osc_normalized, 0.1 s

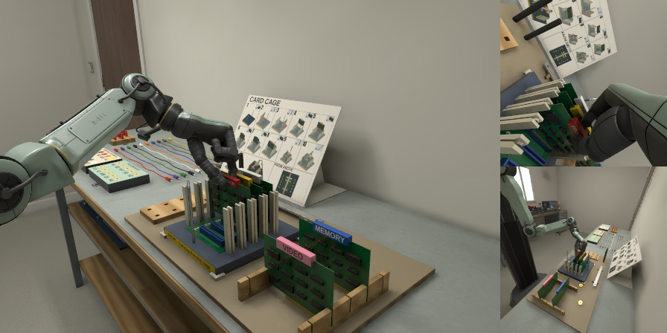R 585 120 164, 12 -56 -82, 99 7 9, 1, tips 19 42 148, 22 70 151, 8 54 76, -14 51 67. Base. Camera 236 -585 447, 48 82 -32, 86 -51 -4

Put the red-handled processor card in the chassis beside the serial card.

[-0.002, 0.000, 0.017, 0.000, 0.000, 0.000, 0.96, -0.002, -0.008, 0.002, -0.002, 0.009, -0.001, 0.000, 0.000, 0.000, 0.000, 0.000, 0.000, 0.000, 0.000, 0.000]
